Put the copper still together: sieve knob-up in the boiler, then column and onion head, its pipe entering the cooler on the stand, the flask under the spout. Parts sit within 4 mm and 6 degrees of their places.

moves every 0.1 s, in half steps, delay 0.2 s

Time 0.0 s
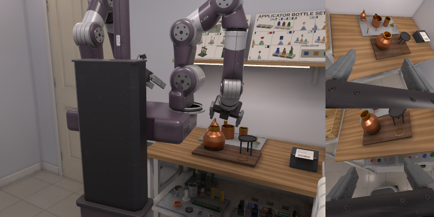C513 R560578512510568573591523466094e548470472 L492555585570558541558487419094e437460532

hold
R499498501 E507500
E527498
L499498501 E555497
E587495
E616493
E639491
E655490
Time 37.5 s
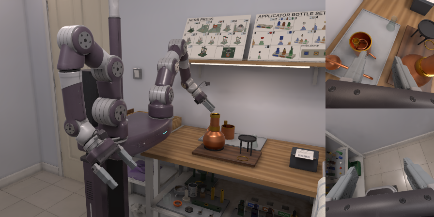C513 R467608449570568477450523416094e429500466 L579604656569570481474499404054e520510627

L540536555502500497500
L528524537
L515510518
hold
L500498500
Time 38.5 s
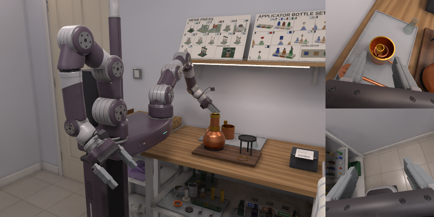C513 R467608449570568477450523416094e429500467 L589614669570568481473500404054e527524637

L542546485
L541542487500500500500
L535534488
L527526490
L517516493
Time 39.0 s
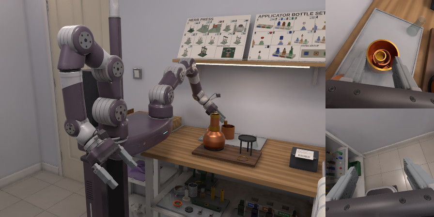C513 R467608449570568477450523416094e429500467 L599625666570569480473500404054e534533638

L509508494
hold
hold
L498496499500500500460
L498498499500500500460
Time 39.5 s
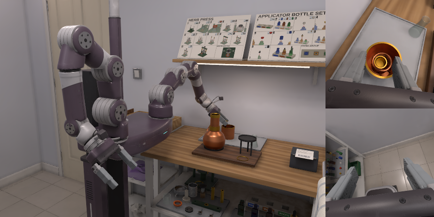C513 R467608449570568477450523416094e429500467 L601627665570569480473500404054e536536638

L498498499500500500473
hold
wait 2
L500482497
L499462494500498500500
L500438483501494498500
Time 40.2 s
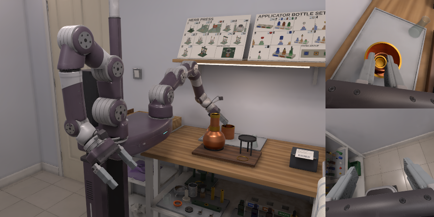C513 R467608449570568477450523416094e429500467 L601627665570569480473500404023e536535637

L496426463500490500500
L497424442500486500500
L498432426500484500500
L500440417500486500500
L500448412498488499500
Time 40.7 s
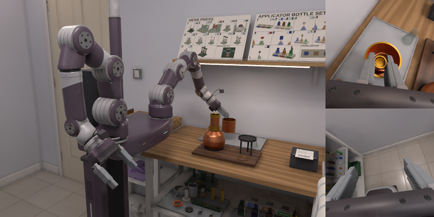C513 R467608449570568477450523416094e429500466 L601611656571569488482501402023e533516625

L500454410498490499500
L498460406498490499500
L497466403500492500500
L498472401499494502500
L496482404
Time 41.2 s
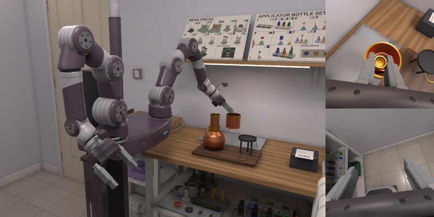C513 R467608449570568477450523416094e429500467 L601599634572569496494501400023e530501606

L498490413498498499500
L498496433
L498500454
L497500476
hold
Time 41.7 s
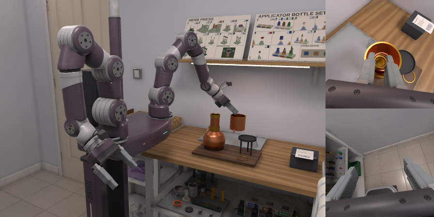C513 R467608449570568477450523416094e429500467 L600596612572569499497501400023e527497594

hold
hold
hold
L507498480
L515498462
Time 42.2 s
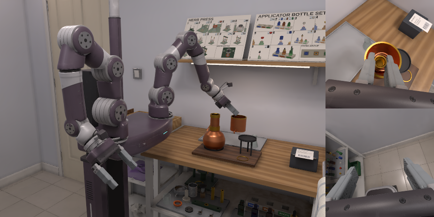C513 R467608449570568477450523416094e429500467 L600597610572569498497501400023e527497593

L523500446
L525502437
L526504435500502497500
L523506443
L512514465
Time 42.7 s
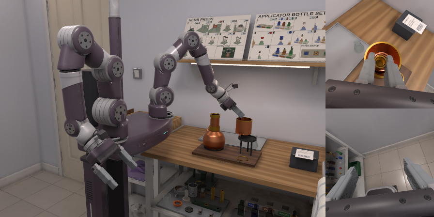C513 R467608449570568477450523416094e429500467 L606598597572569498497501400023e530499586

L503518485
L500518497
L499514502
L499506502
hold
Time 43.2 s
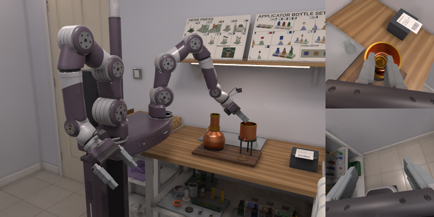C513 R467608449570568477450523416094e429500467 L608602592572569498496501400023e534502585

L498498499
hold
L498500499500500500519
hold
hold
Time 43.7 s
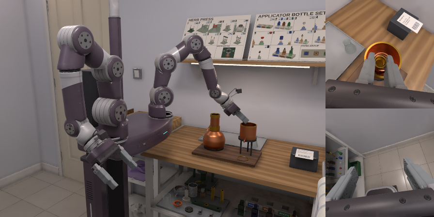C513 R467608449570568477450523416094e429500467 L608603592573569498496501400025e534502585

hold
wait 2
L484484501
L468470504
L452458516
L444456534500500500504
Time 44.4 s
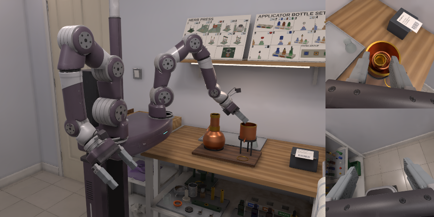C513 R468608449570568477450523416094e429500467 L605600593573569498496501400042e530499585

L450472565500502500500
L462492593500504500509
L473506608499504502500
L481516611499504502508
L485522612500504500500
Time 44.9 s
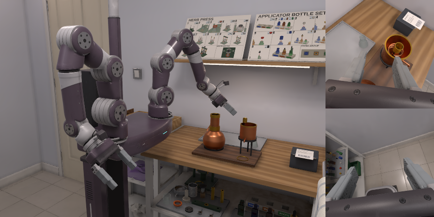C513 R467608449570568477450523416094e429500466 L593594610573568495494500400055e522495593

L486524610500504500508
L487524608501504498500
L489526610501504498508
L489528610501504498500
L487530608500504500509
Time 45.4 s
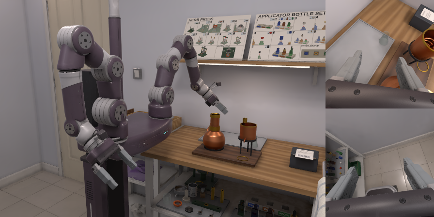C513 R467608449570568477450523416094e429500466 L590601639573568491488499401079e525504614

L486530607500504500500
L485532605501506498500
L484534603501508498500
L479538603501508498500
L473544598501508498500
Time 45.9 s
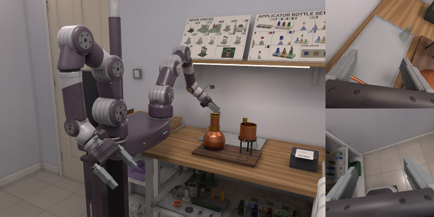C513 R467608449570568477450523416094e429500466 L586609667573567485481499402088e524519633

L467550592501508498503
L466560579503508500500
L470566564503506500500
L479558547501502498500
L488542531501500498500
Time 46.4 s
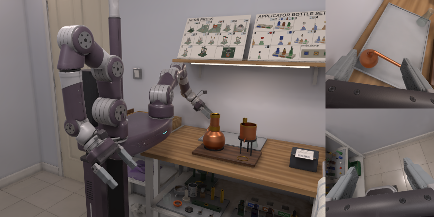C513 R467608450570568477450523416094e429500467 L578624689572566479473499404091e520544648

L494520515
hold
hold
hold
L513512495
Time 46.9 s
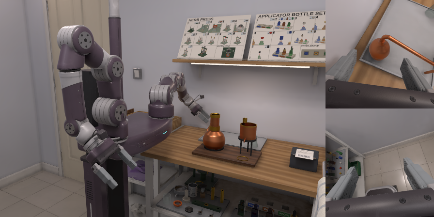C513 R467608449570568477450523416094e429500466 L577630694572566479473499404091e518553651

L526528491501500498500
L536540486
L542544485503500500500
L542540485
L536530486
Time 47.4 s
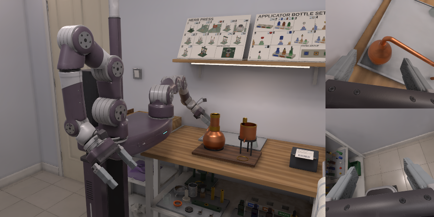C513 R467608450570568477450523416094e429500467 L584638692572566479473500404091e523560650

L527522490
L520516492
L511508495
hold
hold
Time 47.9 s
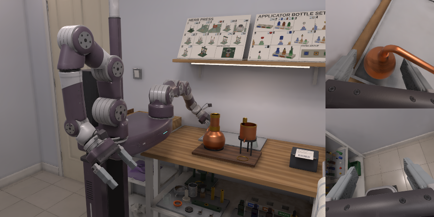C513 R467608449570568477450523416094e429500466 L590644690572566480473500404091e526567649

L500498497500500500460
L500498497500500500460
L500498497500500500460
L500498497500500500487
hold
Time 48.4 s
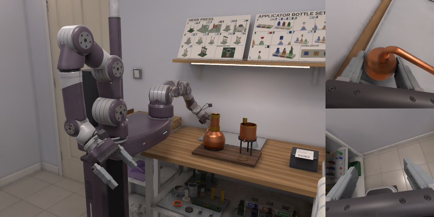C513 R467608449570568477450523416094e429500466 L590644690572566480473500404058e526567649

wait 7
L500476497
L500452493
L506428475500496500500
L511416449500490500500
L515412430500488500500
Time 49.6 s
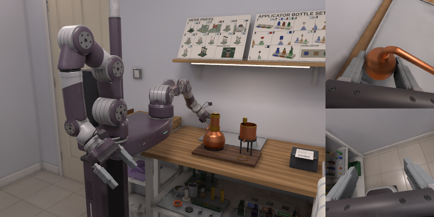C513 R467608450570568477450523416094e429500466 L590638689573566480474500404058e527556648

L515416420500486500500
L515420415499486502500
L513420416499484502500e504394435
L510420416498482499500e499400431
L507418417498482499500e494408425
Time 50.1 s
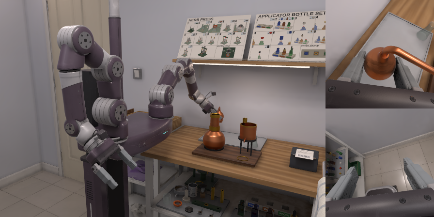C513 R467608449570568477450523416094e429500466 L594617670574566491487501401058e529524633

L506418419499482502500e488416416
L504414422499482502500e480420410
L500412424500480500500e471424406
L494410428498478499500e462430405
L491410430498476499500e453434403
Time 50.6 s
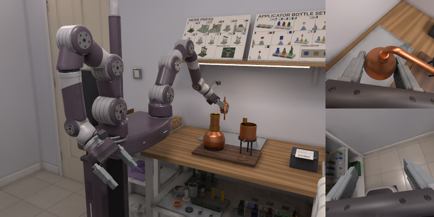C513 R467608449570568477450523416094e428500466 L595595650575566505506501400058e525501610

L487408432500474500500
L481408433500470500500
L476412437498468499500
L471424443498466499500
L470440449499464502500
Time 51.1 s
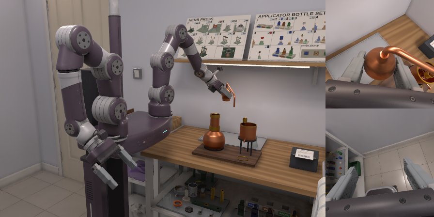C513 R467608449570568477450523416094e428500465 L592572632571566524531502405058e508486584

L468462455499464502500
L469480461497466500500
L473496466498464499500
L471508468501462498500
L471524468500462500500
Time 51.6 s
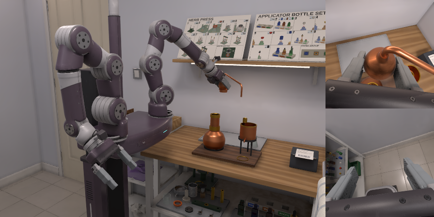C513 R467608449570568477450523416094e428500465 L583561620560567545559501419058e493485574

L473538466500462500500
L474552464500462500500
L475562463500462500500
L478570462500462500500
L479572463500464500500
